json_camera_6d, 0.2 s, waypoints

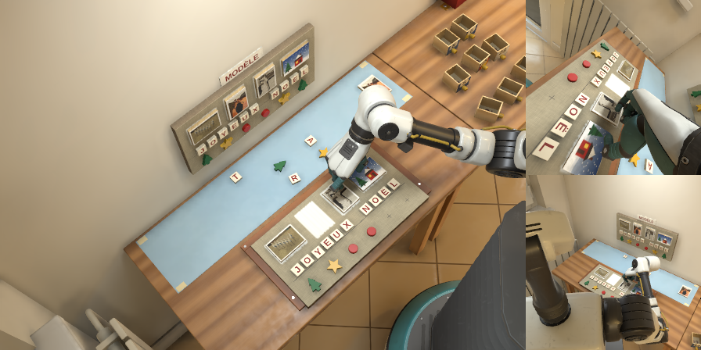R 210 10 1396, 15 43 89, -73 65 -19, 31, tips 15 15 111, 15 78 112, 6 44 74, -10 41 66, -21 39 60. Base. Camera 1298, -8 -47 -88
{"arm": {"position": [0.210, 0.010, 1.396], "rotation": [0.664, 0.625, -0.411, -0.732, 0.654, -0.189], "gripper": 0.031, "thumb": [0.015, 0.015, 0.111], "index": [0.015, 0.078, 0.112], "middle": [0.006, 0.044, 0.074], "ring": [-0.010, 0.041, 0.066], "little": [-0.021, 0.039, 0.060]}, "base": [0.000, 0.000, 0.000]}

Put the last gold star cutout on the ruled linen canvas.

{"arm": {"position": [0.195, -0.020, 1.404], "rotation": [0.696, 0.596, -0.401, -0.706, 0.669, -0.231], "gripper": 0.028, "thumb": [0.016, 0.017, 0.107], "index": [0.016, 0.077, 0.108], "middle": [0.006, 0.044, 0.075], "ring": [-0.010, 0.040, 0.066], "little": [-0.021, 0.039, 0.059]}, "base": [0.000, 0.000, 0.000]}
